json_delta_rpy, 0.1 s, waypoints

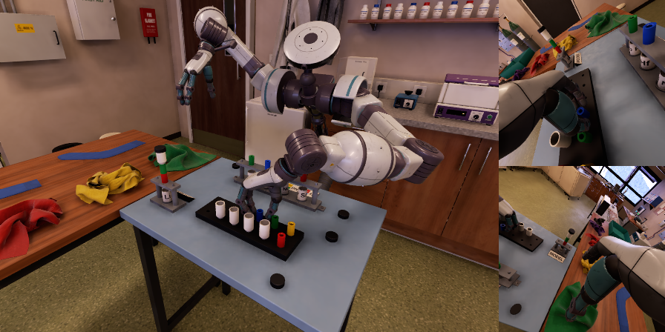R 658 -218 1151, 0 0 -100, 100 0 0, 119, tips 21 -14 152, 30 130 154, 6 130 155. L 842 193 901, 0 1 -100, -26 97 1, 31, tips 21 -32 153, 34 -84 155, 9 -84 155. Camera 1387 544 1374, -73 -52 -45, -59 81 1

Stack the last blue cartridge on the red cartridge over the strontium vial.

{"right": {"position": {"x": 0.1, "y": -0.2, "z": -0.1}}, "left": {"position": {"x": 0.0, "y": 0.0, "z": -1.6}, "rotation": {"roll": 0.0, "pitch": 0.1, "yaw": 0.8}, "grip": 0.16, "thumb": {"thumb_x": 0.0, "thumb_y": -4.8, "thumb_z": 0.0}, "index": {"index_x": 0.0, "index_y": 8.3, "index_z": -0.4}, "middle": {"middle_x": 0.0, "middle_y": 8.0, "middle_z": -0.5}}}
